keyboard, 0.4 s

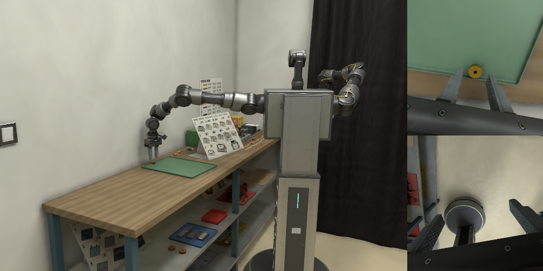R 850 356 2358, 0 100 0, 99 0 -12, 110. L -314 560 2028, 0 100 0, -59 0 -81, 40. Base. Camera 612, 0 20 98, 100 0 0

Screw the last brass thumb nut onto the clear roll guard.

L> a1 f11 w1
